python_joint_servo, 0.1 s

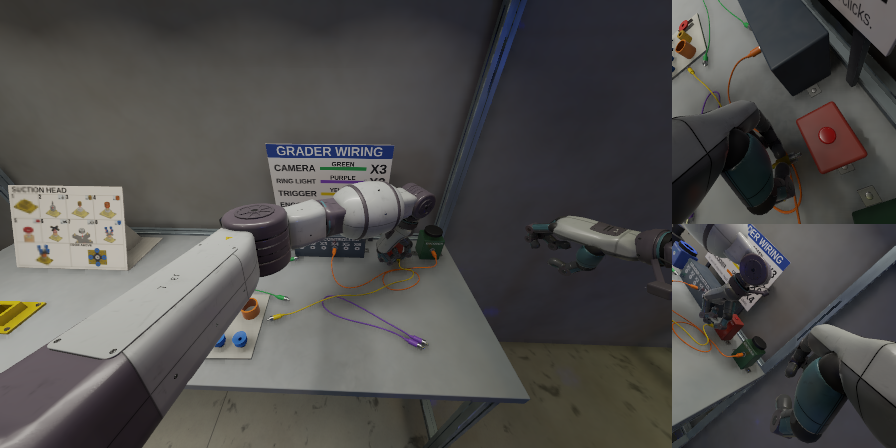R joints 117 97 -103 117 84 -26 -9, 628 -502 1102, 41 -1 -91, 81 46 36, 16, tips 24 32 133, 25 84 135, 8 54 92. L joints 99 -1 -90 59 78 -95 156, 772 -197 925, 0 -45 -89, 11 -89 45, 0, tips 25 -44 133, 27 -71 135, 9 -55 79. Torso joints 504. Base. Camera 187 3 1491, 82 3 -57, 4 -100 0
right.servo_j([2.037, 1.695, -1.789, 2.043, 1.459, -0.456, -0.165])
right.gripper.move(0.016)
right.move_thumb(0.024, 0.032, 0.133)
right.move_index(0.025, 0.084, 0.135)
right.move_middle(0.008, 0.054, 0.092)
left.servo_j([1.720, -0.024, -1.564, 1.033, 1.369, -1.666, 2.728])
left.gripper.move(0.000)
left.move_thumb(0.025, -0.044, 0.133)
left.move_index(0.027, -0.071, 0.135)
left.move_middle(0.009, -0.055, 0.079)
torso.move(0.504)
base.move(0.000, 0.000, 0.000)

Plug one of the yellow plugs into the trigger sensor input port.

right.gripper.move(0.017)
right.move_thumb(0.024, 0.033, 0.133)
right.move_index(0.026, 0.084, 0.135)
right.move_middle(0.008, 0.054, 0.093)
left.servo_j([1.720, -0.028, -1.564, 1.019, 1.362, -1.660, 2.719])
left.move_thumb(0.025, -0.054, 0.128)
left.move_index(0.029, -0.060, 0.128)
